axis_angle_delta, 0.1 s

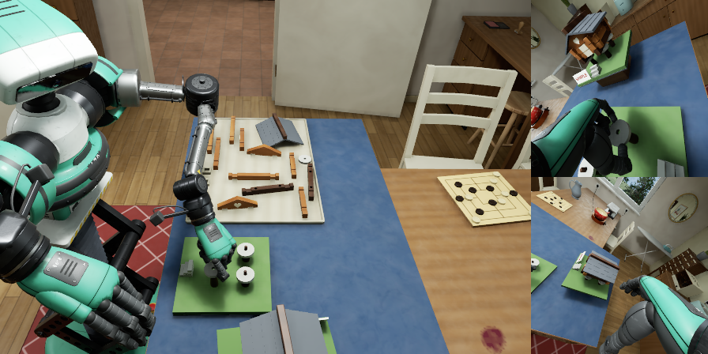R 378 -462 400, 0 0 -100, 100 0 0, 96, tips 15 -12 123, 21 106 124, 4 106 125, -13 107 122, -28 104 102. L 433 -128 72, 0 0 -100, -72 69 0, 25, tips 16 -19 107, 17 -74 107, 6 -45 63, -10 -42 56, -22 -41 51. Base. Camera 621 -741 915, -8 76 -64, 99 13 3

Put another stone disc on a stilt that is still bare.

right position: 0.0 0.0 0.0
left position: -0.1 0.0 -0.3; rotation: 0.15 0.99 0.00 0.5; gripper: 1.0; thumb: 0.1 -0.6 -0.1; index: 0.1 0.5 -0.2; middle: 0.0 0.0 0.0; ring: 0.0 0.0 0.0; little: 0.1 0.1 0.1
base: 0.0 0.0 0.0
